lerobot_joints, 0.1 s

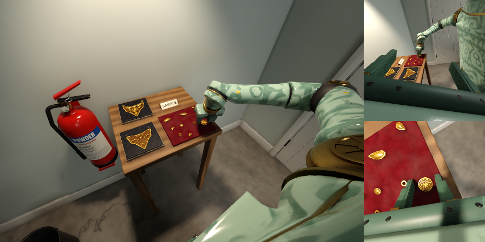R joints 61 72 -67 115 -150 87 42, 482 -388 826, 31 -12 -94, -37 -93 0, 43. L joints 27 42 26 121 -80 109 -93, 358 256 1148, 2 -100 -7, -91 1 -41, 110. Torso joints 263. Camera 164 -45 1299, 57 -39 -72, -56 -83 0
{"right_j1.pos": 61.2, "right_j2.pos": 72.3, "right_j3.pos": -66.9, "right_j4.pos": 115.3, "right_j5.pos": -150.4, "right_j6.pos": 87.1, "right_j7.pos": 42.3, "right_grip.pos": 39, "left_j1.pos": 27.2, "left_j2.pos": 41.7, "left_j3.pos": 26.2, "left_j4.pos": 120.9, "left_j5.pos": -80.1, "left_j6.pos": 108.6, "left_j7.pos": -92.9, "left_grip.pos": 100, "t1.pos": 263.5}

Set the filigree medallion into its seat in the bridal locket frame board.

{"right_j1.pos": 61.2, "right_j2.pos": 72.4, "right_j3.pos": -66.9, "right_j4.pos": 115.3, "right_j5.pos": -150.3, "right_j6.pos": 87.1, "right_j7.pos": 42.2, "right_grip.pos": 23, "left_j1.pos": 27.2, "left_j2.pos": 41.7, "left_j3.pos": 26.2, "left_j4.pos": 120.9, "left_j5.pos": -80.1, "left_j6.pos": 108.6, "left_j7.pos": -92.9, "left_grip.pos": 100, "t1.pos": 263.5}
